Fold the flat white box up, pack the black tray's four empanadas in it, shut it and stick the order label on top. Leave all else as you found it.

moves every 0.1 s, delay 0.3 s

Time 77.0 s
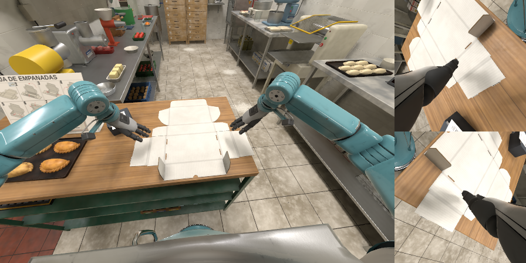C550 R566607352554580524416549524029t555604574i527643596m505653602e607570287 L420607337441580513423450460028t555396574i526359601m505347602e386566270

R512529529 L483529526
R509521521 L488522518
R504512510 L494512509
hold
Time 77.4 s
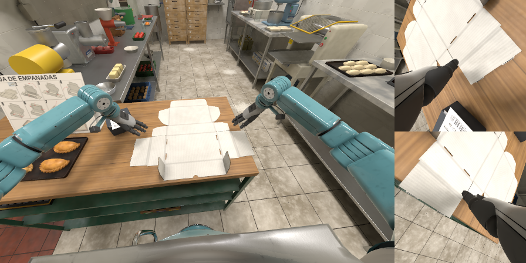C550 R573619367555580524417550525029t555604574i527643596m505653602e600572291 L411619351441580513423450459028t555396574i526359601m505347602e391568273

hold
hold
R499509501 L502509501
R499517502 L504518501
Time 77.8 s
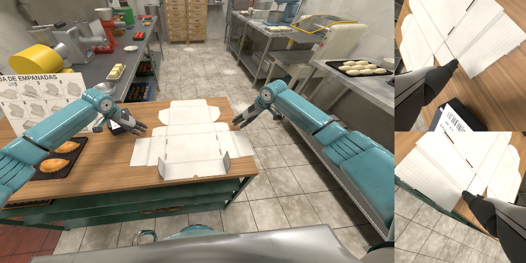C550 R574622370555580525417550524029t555604574i527643596m505653602e599573292 L409622354441580514423450460028t555396574i526359601m505347602e392569274

R498521502500499500500 L506522501
R497519502 L506519501
R494513501 L507512500
R491505500 L509505500
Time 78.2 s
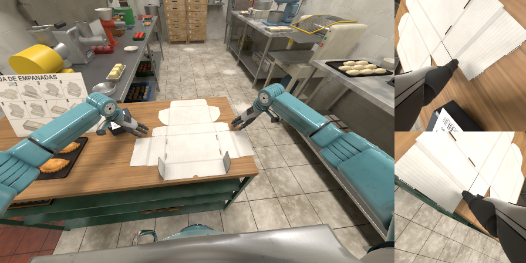C550 R573627371555580525417550524029t555604574i527643596m505653602e597575292 L411628354441580514423450460028t555396574i526359601m505347602e394572275

R490502499 L511502501i501497496
R489501499 L511501501i501497495
R491497499m501501499 L509497501i501497495m501499498
R493492499 L507492501499500501500
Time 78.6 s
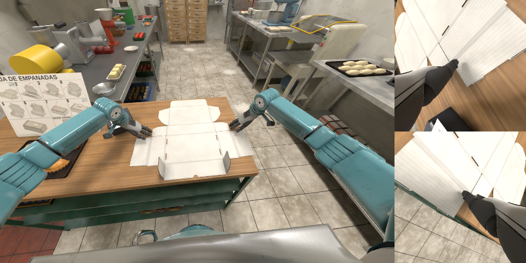C550 R570630371555580526416549524029t555604574i527643596m504653603e595576293 L414630354442580514423451459028t555396574i526359600m503348603e396573276

R492486500m502503497 L508486501m502495495
R491482499 L510482501i500495493m502493493
R488480499i500504497m502503496 L512480501
R489481499m502505494 L512480501i500494492m503494493
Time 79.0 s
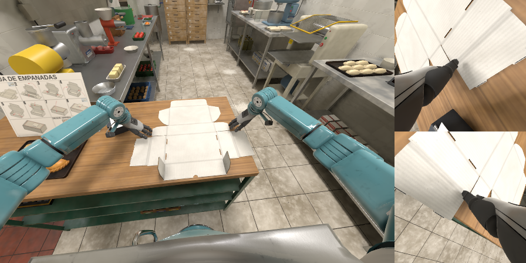C550 R568627370556579525417550525026t555604574i527640599m503649607e595575293 L416627354440579513424449459026t555396574i527361602m503352607e396572276

R497488500i501506494 L504488501i500494491m503493492
R508498501i501507492m503507492 L493498500i501494490m504492491
R515503502m503507491 L485503499i501495491m504492490
R518503502i500502497m502506493 L483502498i500499497m502493492
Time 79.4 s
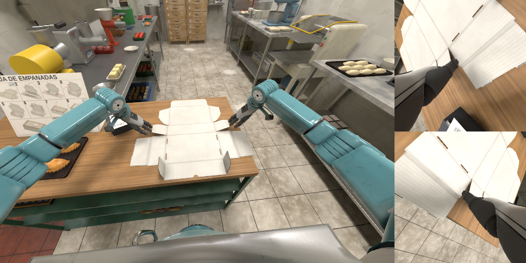C550 R567620370556579525417550525026t555604574i526641600m503649606e595573294 L418621355440579513424450458027t555396574i526359601m503351606e396570278

R512502501i500499501m499500500 L487501498i500501501m499500500
Rm498498503 Li500500502m498503504
R501500500m498497504 Li500501503m498504506
Ri500499501
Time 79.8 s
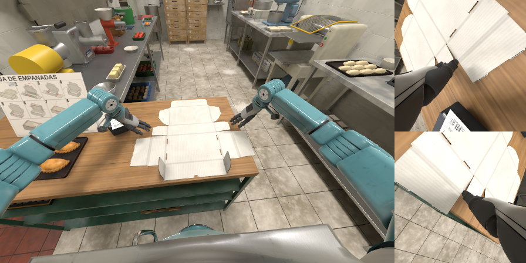C550 R572622371555580525417550524032t555604574i527645595m506657598e597573293 L412622354441580513424450459033t555396574i527355594m506342596e393570275

Rm500499501
Lm500500499
R500505500 L501505500m500499498
R501515500 L502515500m500499499
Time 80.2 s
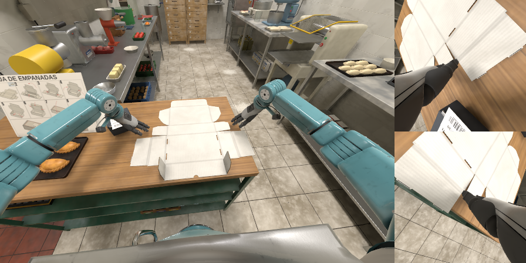C550 R573622371555580525417550524030t555604574i527644597m504654602e597573293 L412622354441580513424450459031t555396574i527356597m505346602e393570275

R499520499 L504520501m500501501
R494519499 L508519501
R490511499500500501500 L511510501500501499500
R487498499500499502500 L513499501500501498500
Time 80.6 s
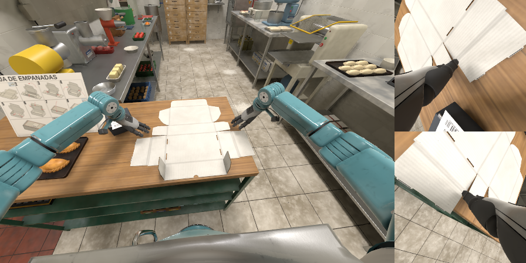C550 R573627371555580525417550524029t555604574i527643597m504653602e597575292 L412627354441580513424450459031t555396574i527356597m505345601e395572275

R485487499500498505500 L515488503501502495500m500499499
R481482500500497508500 L519482504501503492500
R476481500499497509500m501504496 L524480505501503491500i500496495m500495495
R469482500499497507500i501506493m501505495 L531482505501503492500i501493492m501491491
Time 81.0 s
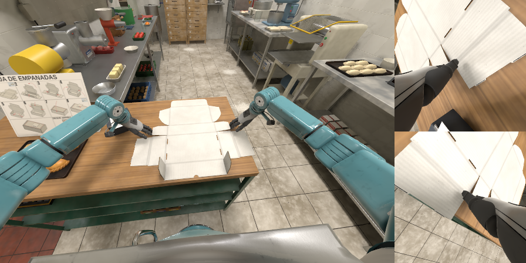C550 R569627371553581526415548523025t555604574i526640601m504648607e596576292 L416627355443581514422452460025t555396574i526360601m504352608e396573276

R469487499499498503500m501506494 L532487505m501491490
R467492497i500501499m501506494 L533491503i501499499m501495494
R465499495500501498500m500505494 L535499501499500502500
R465507495501502495500m500504495 L535507502499499505500i500501501m501498497
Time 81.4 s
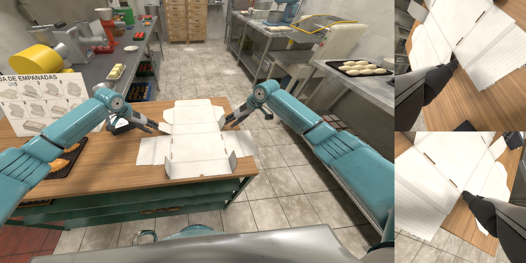C550 R558620370545585526411541520028t555604574i527643597m504651605e593575294 L427620357451586517417460461030t555396574i527356596m504347603e399571279

R468512495501502494500 L533512502500498507500m501498497
R471514496501502493500 L530514501500498507500
R479516496500502494500m500501498 L522515500500498506500m500499499
R488517498500501497500m500501498 L512517500
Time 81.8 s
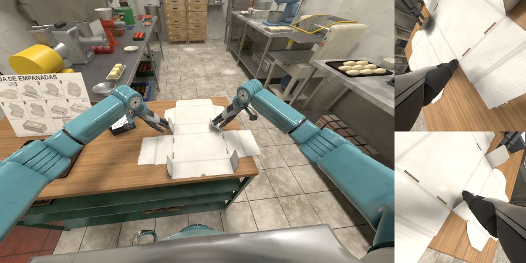C550 R544622368550583526414545522031t555604574i527644596m504655600e584576297 L442622357446583515420455461031t555396574i527357597m504345600e409573284

R497507499m500499500 L504511500m501501501
R501487500i500499501 L500496500
R506469501i500499501m500501498 L498482500m501502502
R511458501m500502498 L497472500m501502502
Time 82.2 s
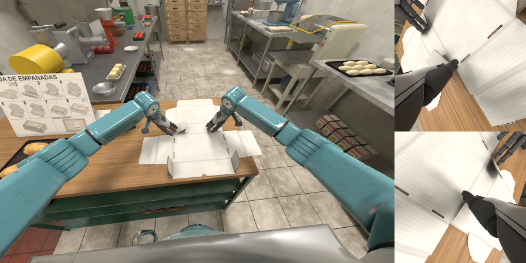C550 R538627367555580525417550524030t555604574i527644596m504654601e578578298 L448628358441580514423451459032t555396574i527357597m504343598e415575286

R519456500m500501498 L493467500
R528458498 L488465499m500501502
R540472490500499500500m500502497e536487491 L483465497m500500501
R552490479500497500500m500502498 L480467493
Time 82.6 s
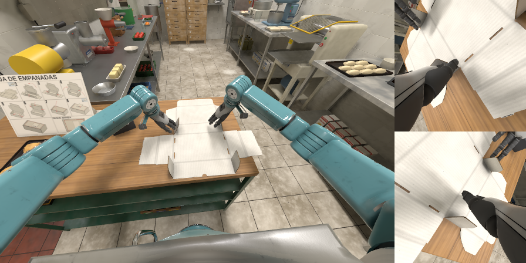C550 R542612367555580526416549524029t555604574i527643597m504653602e583573300 L446618358441580514423451459030t555396574i527357597m505346601e412571287

R561504471500497500500m500503497 L478473485499501500500
R563508468501497500500 L475479475500502500500
R561511469501497499500m500502497 L471484466500503500500e462495476
R558513472500496499500 L470488461500503501500e460494471
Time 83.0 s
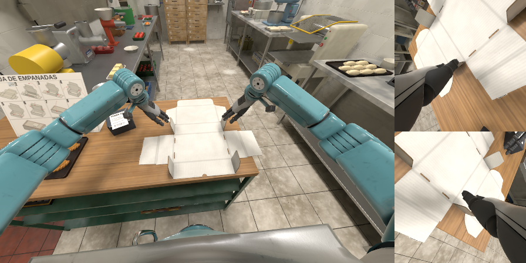C550 R563606360553580528416549521029t555604574i527643597m504653603e602570291 L438604354442580514423451460030t555396574i527357597m505346602e404566285

R551518479 L472490461500503501500
R540526489m500502498 L475491465500503500500
R529530497 L480493472500502500500
R522529501500500500500 L485496480499502500500
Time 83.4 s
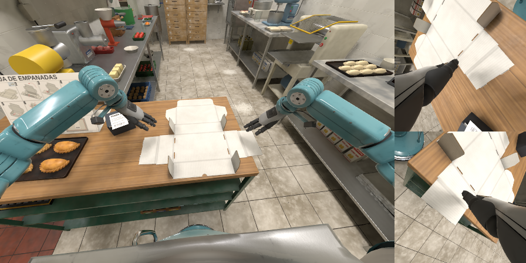C550 R587611349552579532415549518029t555604574i527643597m504653603e621566273 L426598339442579518421451463030t555396574i527357597m505346602e388564274

R515521501m500502498 L491498488499501500500
R507510500m500501499 L496499495
R501503500
hold
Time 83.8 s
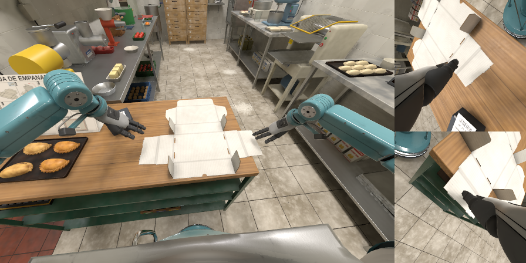C550 R597622348552579531415549518030t555604574i527643597m504655601e623567268 L420595330443579520420451466030t555396574i527357597m505346602e381562265

hold
R503500500 L511503501500500499500
R506500500 L523506503500501497500
R510500501 L538510506500502496500
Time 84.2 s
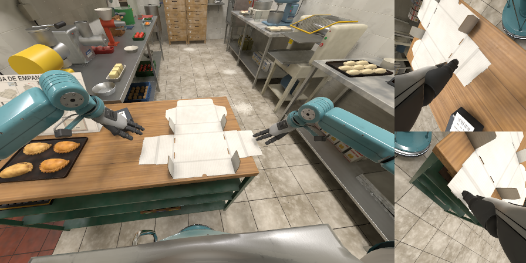C550 R598623348552579531415549518030t555604574i527643597m504655600e623567268 L419595329442579520420451466030t555396574i527357597m505346602e380562265

R513500501 L549513508501503494500
R515500501 L557515508501503493500
R515500500 L560516508501503493500
R513501500 L559519508501503493500
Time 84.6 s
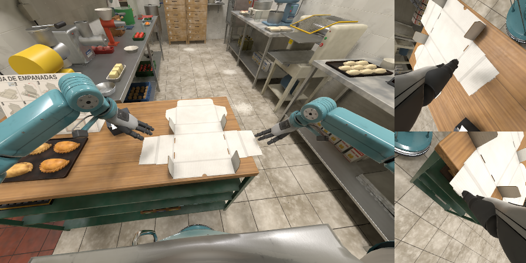C550 R602623348552579531415549518030t555604574i527643597m504655600e624566267 L434599332448582521417456467030t555396574i527357597m505346602e388566271

R509503501500501500500 L556522508501503492500
R504506500 L546525507500503493500
R500508500 L537528506501503494500
R499509500 L530534504501502494500
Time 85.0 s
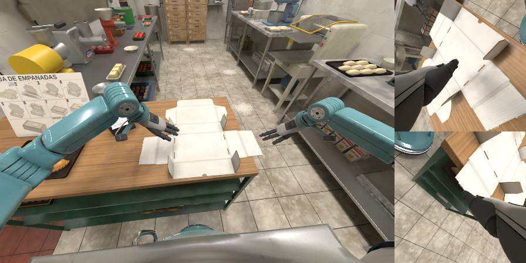C550 R607624348552579531415549518030t555604574i527643597m504655600e625565266 L459608335457587524411465470030t555396574i527357597m505346602e402574280

R499509500 L527537504501502494500
R499509500 L526538504501503494500
R499509500 L524537503501502494500
R499509500 L518532502500501496500
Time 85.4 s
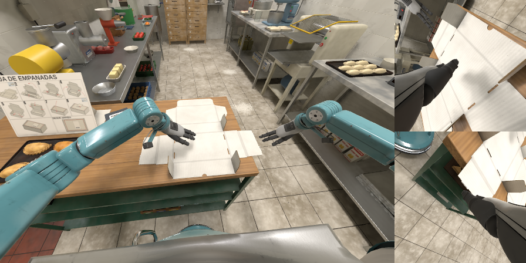C550 R607627348553579531415549518030t555604574i527643597m504655600e625566266 L474621338466590526408473473030t555396574i527357597m505346602e411581280

R499509499 L511525502500501498500
R499508499 L505521501
R498507500 L501518500
R494504500 L500511499
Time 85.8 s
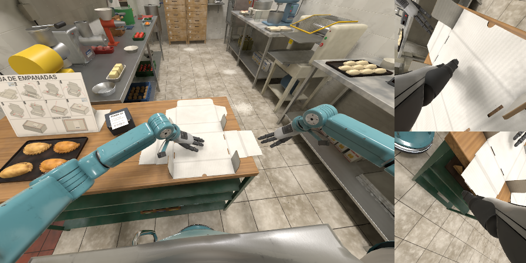C550 R607631348553579531415549519030t555604574i527643597m504655600e624568266 L482635339471592527406478475030t555396574i527357597m505346602e417587278

R491502500 L498508499500500501500
R491500500 Li502502502
R492498500
R493494500m500500499 Li502502503
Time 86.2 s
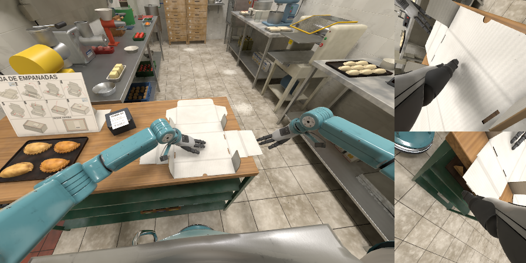C550 R604633348553579531415549519030t555604574i527643597m504655600e623569267 L483639340475592528405482475031t555396574i525355595m503345601e417589277

R494490501m500501498 Li503502503m502502501
R496487501500499501500m500503496
R496486501500498503500m500503496 Li503503503
R496485503499497509500i500502498m500505494 Lm502502502
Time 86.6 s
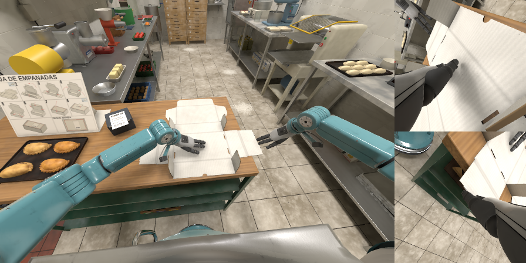C550 R602631348553579531415550519027t555604574i527642598m505650606e623569267 L482639340475593529405482475031t555396574i525355595m503345601e416589277

R495483504498495513500 L499505499i504503504
R489478504499495514500i500503497
R482476503499495513500i500502497m500506493
R477476501499497508500i500502497m500506493 Li504503503m502502503
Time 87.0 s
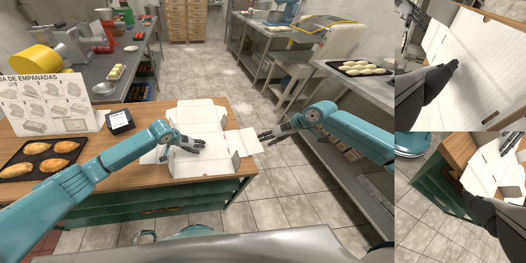C550 R601624349544584532410541515027t555604574i527642598m504649606e624566267 L483639340475593529405482475031t555396574i526356596m504346600e416589277

R474478499i500499500m500505493
R471480498500500499500m500504495 Li504503503
R469482497500501496500
R468485496500502494500i500500501m501502498
